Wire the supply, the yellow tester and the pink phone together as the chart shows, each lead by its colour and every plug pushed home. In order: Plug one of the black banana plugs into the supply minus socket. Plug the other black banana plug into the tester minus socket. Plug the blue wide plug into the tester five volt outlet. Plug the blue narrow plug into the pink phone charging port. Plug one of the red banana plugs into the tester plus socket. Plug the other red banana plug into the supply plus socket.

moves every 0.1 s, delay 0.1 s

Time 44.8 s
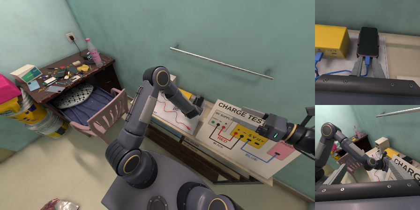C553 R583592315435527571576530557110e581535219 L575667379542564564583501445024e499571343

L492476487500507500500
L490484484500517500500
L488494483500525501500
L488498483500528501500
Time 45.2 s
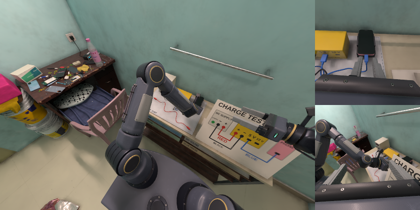C553 R583592315435527571576530558110e581535219 L573660374549564558576501435024e491564342

L488499482499528501500
L488499482499528501500
L488500482499529500500
L488501482500528500500
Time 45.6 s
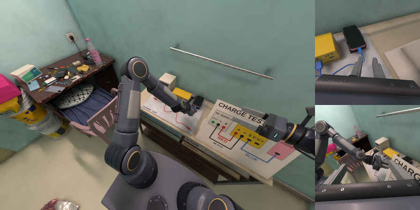C553 R584592315435527571576530558110e581535219 L568659367567566534543502410024e475564346

L487502482500528501500
L487502482499528501500
L486502483499528501500
L485503482500529500500
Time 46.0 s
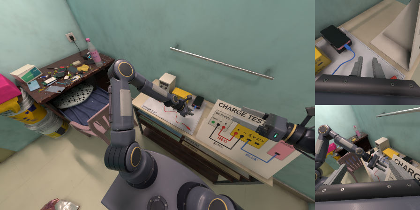C553 R584592315435527571576530558110e581535219 L563660359574567503503501400024e460570350

L485504482500528500500
L485504482499527501500
L484504482499528501500
L483504482499528501500
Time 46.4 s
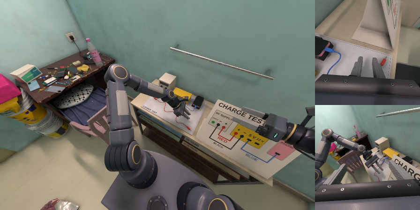C553 R584592315435527571576530557110e581535219 L556662351568567472462501408024e454577353

L485504484500524501500
L489503488500518501500
L493502492500512501500e504509504
Le501507503
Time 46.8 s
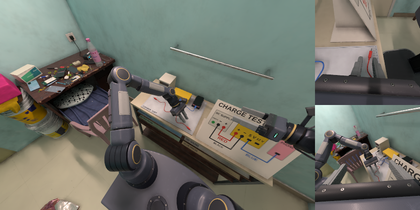C553 R583592315435527571576530557110e581535219 L550664345554568450432500427024e456581356

L499499499499501500500
hold
hold
L506506492501498500500
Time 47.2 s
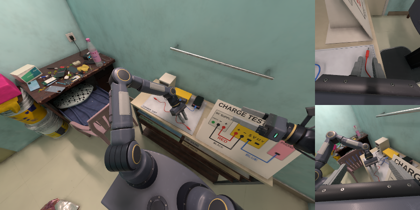C553 R583592315435527571576530558110e581535219 L549664345551568447428499430024e455583357

L513514485501496500500
L516519481500495500500
L515521482500494500500
L510518488
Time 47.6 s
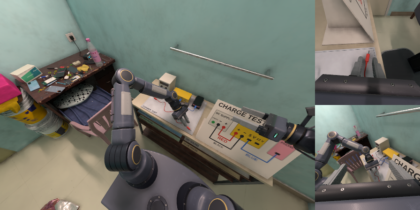C553 R583592315435527571576530557110e581535219 L554669339553568450432500427024e459585358

L504514495
L500507499
hold
hold
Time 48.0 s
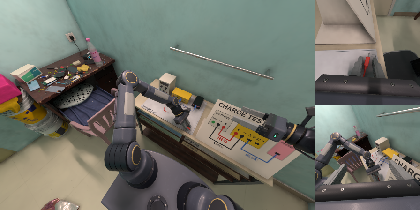C553 R583592315435527571576530557110e581535219 L557676336555568452434500425024e462588359

L500499499500500500476
hold
hold
hold
hold
